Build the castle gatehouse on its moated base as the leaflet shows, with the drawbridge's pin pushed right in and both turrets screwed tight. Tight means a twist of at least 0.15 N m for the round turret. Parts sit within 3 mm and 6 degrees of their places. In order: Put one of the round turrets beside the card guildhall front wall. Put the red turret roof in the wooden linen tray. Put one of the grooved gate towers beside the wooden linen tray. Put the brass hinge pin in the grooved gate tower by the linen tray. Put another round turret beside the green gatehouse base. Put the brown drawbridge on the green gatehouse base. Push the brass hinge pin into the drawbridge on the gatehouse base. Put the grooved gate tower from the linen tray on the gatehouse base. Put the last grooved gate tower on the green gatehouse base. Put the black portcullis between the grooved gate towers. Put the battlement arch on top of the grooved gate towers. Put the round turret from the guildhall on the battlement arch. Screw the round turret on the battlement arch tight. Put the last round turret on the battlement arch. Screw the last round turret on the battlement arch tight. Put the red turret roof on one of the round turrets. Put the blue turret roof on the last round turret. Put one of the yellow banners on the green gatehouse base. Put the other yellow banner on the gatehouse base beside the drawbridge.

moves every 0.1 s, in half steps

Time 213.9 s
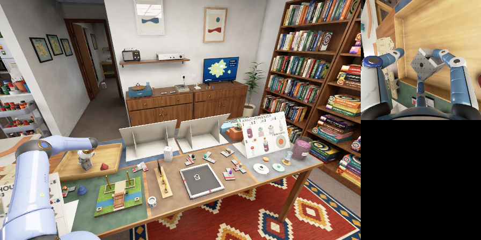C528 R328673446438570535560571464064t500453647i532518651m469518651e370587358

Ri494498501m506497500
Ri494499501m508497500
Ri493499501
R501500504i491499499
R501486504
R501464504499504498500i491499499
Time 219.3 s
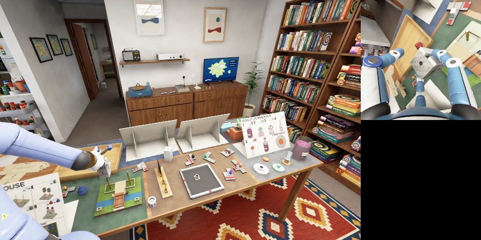C528 R391639399480568570522573435062t500453647i531518653m469516653e389535308

hold
hold
hold
R503506510501500502500
R501506512502498503500
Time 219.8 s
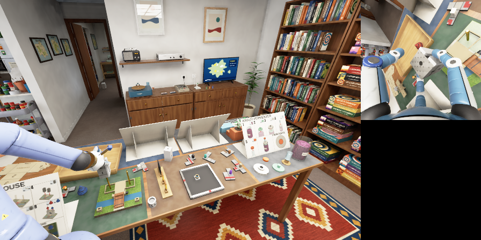C528 R391639399480568571521574436062t500453647i531518653m469516653e389535308

hold
R503506510
R504510509
R503514508
R502516509
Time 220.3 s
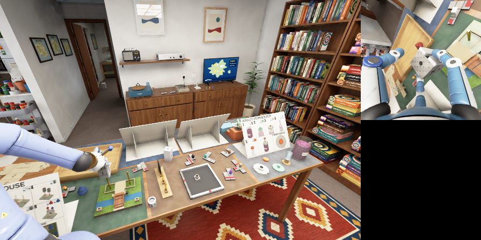C528 R391640399479567571521574436062t500453647i531518653m469516653e387536310

R502514506
R502514506
R502514506
hold
hold
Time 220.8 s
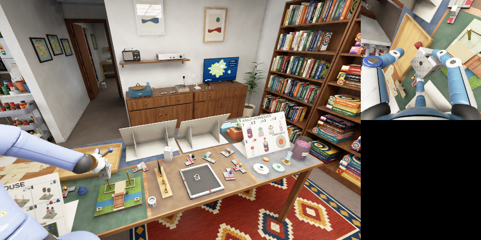C528 R391642399479567571521574436062t500453647i531518653m469516653e384538312

hold
hold
hold
hold
R503514508
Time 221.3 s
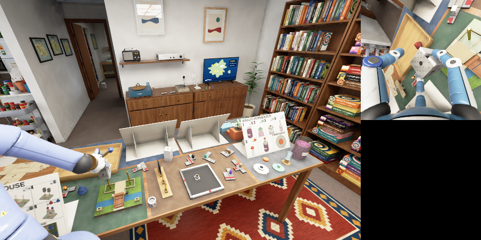C528 R391642399479567571521574436062t500453647i531518653m469516653e384538312

R503526508499500498500
R500542507
R502552506
R502562506
R502564503
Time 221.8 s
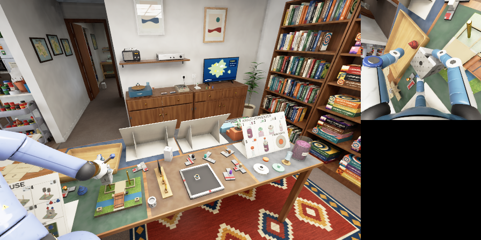C528 R391655399479568570522573436062t500453647i531518653m469516653e373547322

R502564503
R502560503
R501546504
R501528504
R501514504
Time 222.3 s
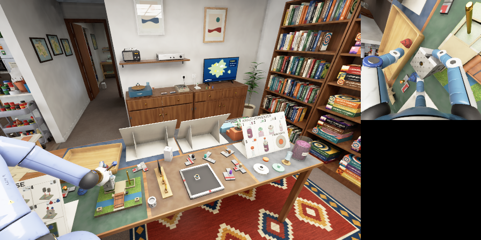C528 R391665399479568571522573436062t500453647i531518653m469516653e364559332

hold
hold
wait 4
R501506504
R501508504
R504510505
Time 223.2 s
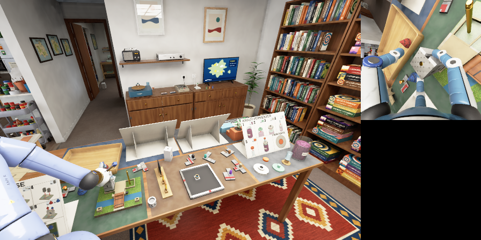C528 R391666399479568570522573436062t500453647i531518653m469516653e364560333

R504510505
R501512504
R501514504
R501516504
R501518504e478512487
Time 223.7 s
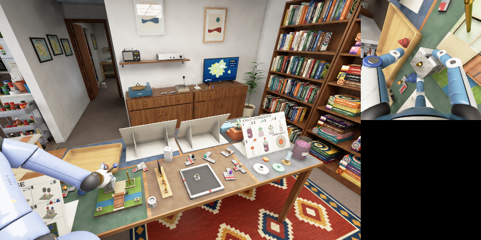C528 R391669399479568570522573436062t500453647i531518653m469516653e363562335

R501514504e478508484
Re484500479
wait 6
Ri496499499m504499499
Ri499500500m501500500
Rt500499500i501501500m499501500
Rt500498500i502501500m499501500
Rt500497500i502502499m498502499
Rt500496500i503502499m498502499
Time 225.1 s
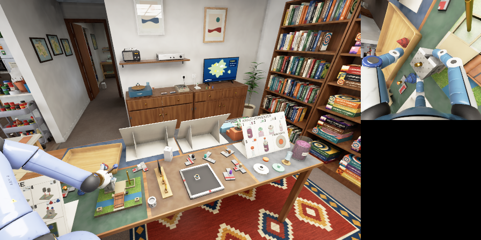C528 R391670399479568570522573436066t500451647i532518653m467516652e362564335

Rt500492500i504502497m496504497
Rt500492500i505503496m495505496
Rt500495500i506503496m494505496
Rt500499500i504503497m497503497
Rt500503500i502501498
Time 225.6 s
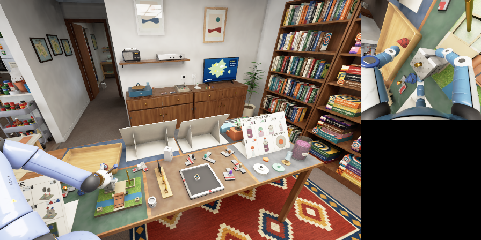C528 R391670399479568571522573436081t500443647i538522648m461521648e362564335

Rt500504500i500500499m501500499
Rt500505500i499499499
Rt500505500
R502496503t500505500
R504484499t500505500
R504474499t500504500
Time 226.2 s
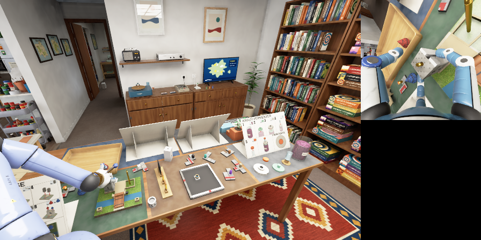C528 R391668399479568570522573436074t500451647i537521647m462521647e363562334

R505470504t500504500
R506474501497500500500t500504500
R504484499
R503494500t500502500
hold
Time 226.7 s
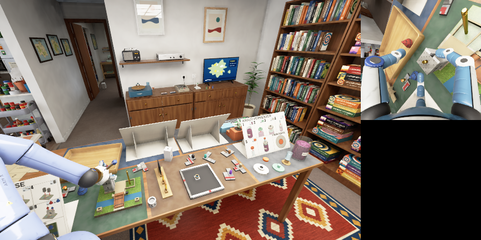C528 R392662398479568570522573435071t500456647i537521647m462521647e367555329

hold
hold
hold
R514488512500502500500t500496500i503502500m497502500
R528470524498506501500
R547452539498510501500t500497500
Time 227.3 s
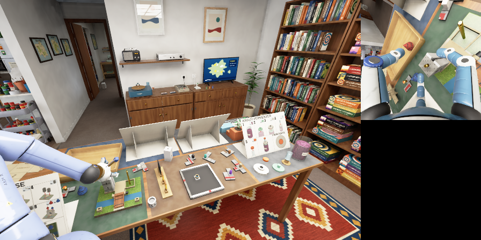C528 R395658401481569570520573434076t500453647i540523646m460523647e370552329

R563446553497514500500e547452467
R573456560497516500500e540466480
R574474562497516500500e527484500
R578490567497516500500
R582498569499516498500
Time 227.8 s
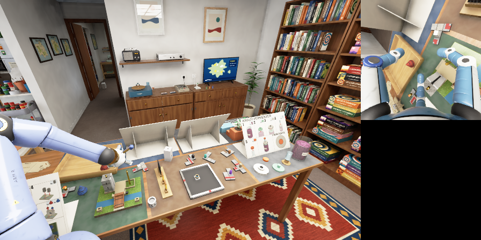C528 R414649416490571570510571430077t500453647i540523646m460523647e382548333

R585502569499516498500
R584502572500516500500
R585502573500516500500e515520534
R584502572500516500500e514522532
R586502570500516500500e519522531
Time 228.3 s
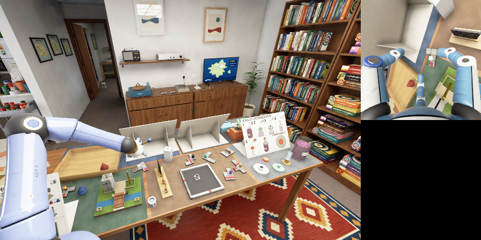C528 R436649433500571570500570429077t500453647i540523646m459523647e390556347

R587502572502516499500
R584502572502516499500
R581504571502516499500
R576512568502516499500e519532528
R571524564502516499500e515540529
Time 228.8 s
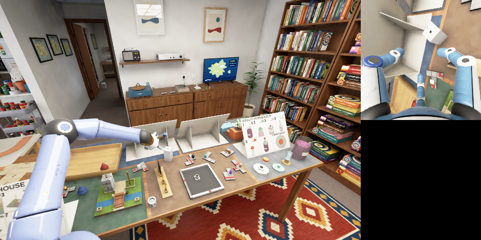C528 R458650450510571569490570429077t500453647i540523646m459523647e401567360

R567546562502516499500
R563564557502514499500
R549564545502512499500
R533550533503510498500
R513528520
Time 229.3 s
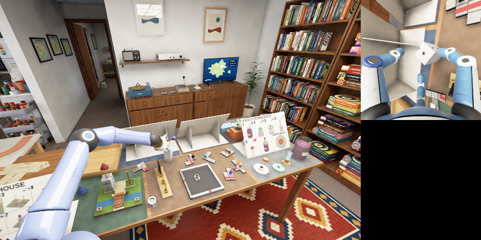C528 R470663460518571568482571431077t500453647i540523646m459523647e410583369

hold
hold
R502504506
hold
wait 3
R502502509
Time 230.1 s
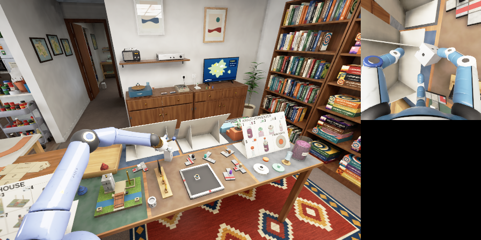C528 R471664461518570569482571432077t500453647i540523646m459523647e410584370

hold
hold
hold
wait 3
R506520518500500503500
R507534530
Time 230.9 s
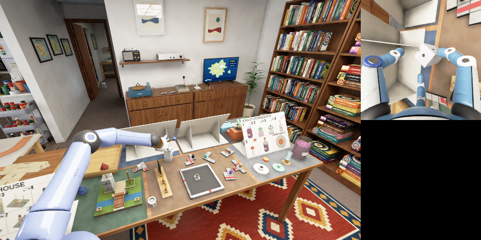C528 R471666462518571569482571432077t500453647i540523646m459523647e411586370

R509542536e496522508
R510540533501500502500e495520506
R509532528
R506526525
R506520521
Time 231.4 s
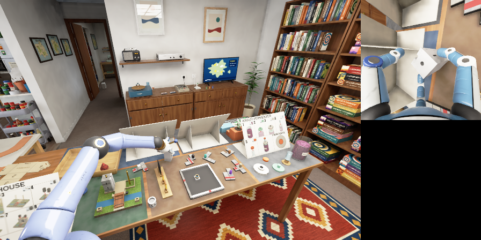C528 R472674468517571569481571432077t500453647i540523646m459523647e415595373

R505518516
R504510515
hold
hold
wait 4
Ri494497501m507496501
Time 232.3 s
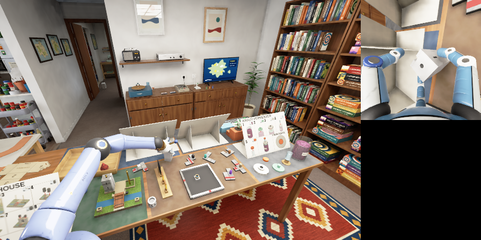C528 R473675469517570569481571432077t500453647i540523646m459523647e416597374

Ri496498502m504498502
Ri496498502m504498502
Ri496497502m504498502
Ri496497502m504497502
Ri496497502m504497502
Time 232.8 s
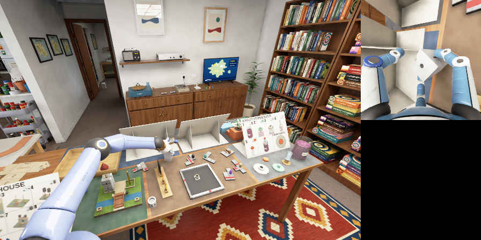C528 R473675469517570569481571432068t500453647i534520649m466520649e416597374

Ri495498502m505497502
Ri495497501m506497501
Ri494497500m507496500
Ri493497500m508496499
Ri492498500m509497499
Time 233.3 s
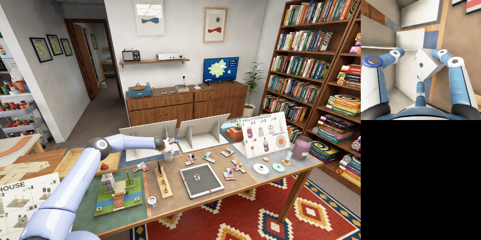C528 R473675469517570569481571432062t500453647i532517651m469516652e416598374

hold
R503500508
R503484508497496500500m508499499
R503460508492488499500
R504428509484472495500
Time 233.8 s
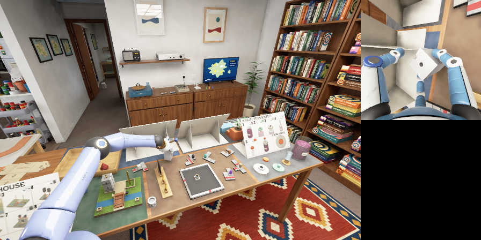C528 R473671469515572568484570430062t500453647i532517652m470516652e417595373

R506404508475456494500
R504398502472446493500e532458486
R499406496472442493500
R487424482476440495500
R473442468479440498500
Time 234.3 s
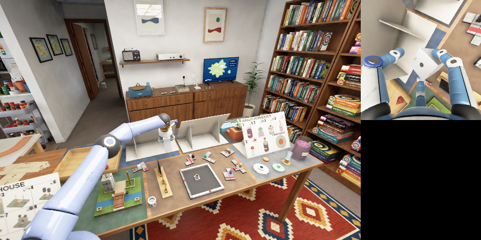C528 R470647466492585553525553419062t500453647i532517652m470516652e431591370

R455462451481440502500
R443478438482438503500
R433492428485436506500
R429496423487434510500
R428498421490436513500e443438481
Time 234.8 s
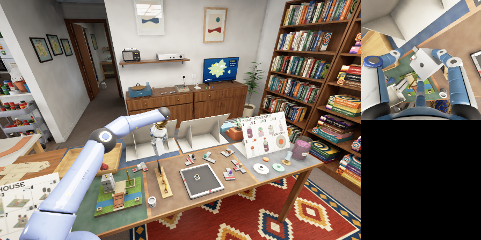C528 R454641448467589531565545438062t500453647i532517652m470516652e428581367

R428498421492436513500
R429498423495436516500
R429496423496436518500
R428498421498438521500
R427498423499440526500
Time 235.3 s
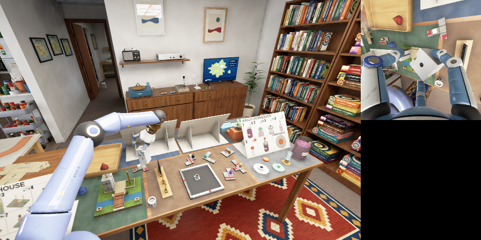C528 R435640425446584505582554480062t500453647i532517652m470516652e421572364

R427498423502440529500e458458477
R431498425503442528500
R441500439504452525500
R457500457503466520500
R479502478500482513500
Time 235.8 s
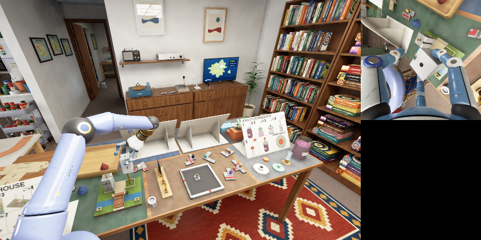C528 R418638406433572482570569517062t500453647i532517652m470516652e416567361

R492502496499492506500
R501504504
hold
hold
hold
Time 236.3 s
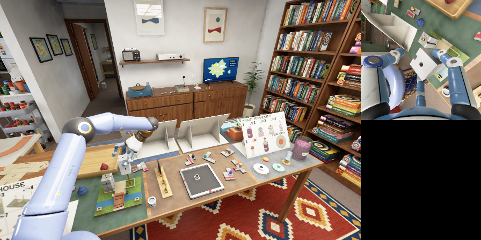C528 R417638405432570479568571519062t500453647i532517652m470516652e416567361

hold
hold
hold
R501504512501500502500
R499506518504500502500
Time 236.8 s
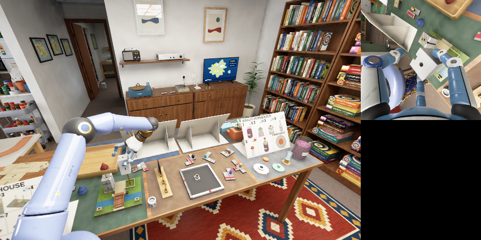C528 R417638405432570480567571519062t500453647i532517652m470516652e416567361

R499508518504500502500
R500508513502500503500
R502506509
hold
hold
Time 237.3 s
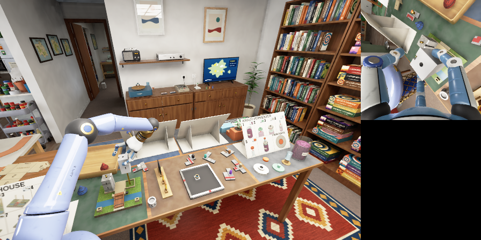C528 R416639407430569481566572521062t500453647i532517652m470516652e417569362

hold
hold
hold
R502508506
R502514506501500502500
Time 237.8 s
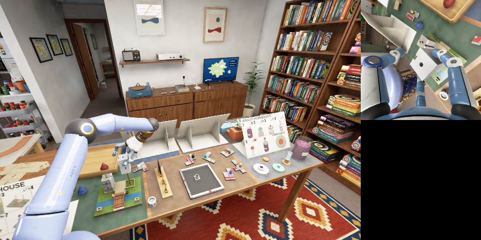C528 R416640407430569481566572521062t500453647i532517652m470516652e417569362

R502518506
R502520506
R502536506
R502556506
R502568506
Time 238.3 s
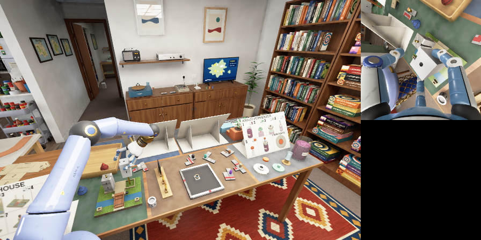C528 R416649407430569481565573521062t500453647i532517652m470516652e418572364

R502572506e480514507
R504572505e479516508
R504570505
R504554505
R502534506
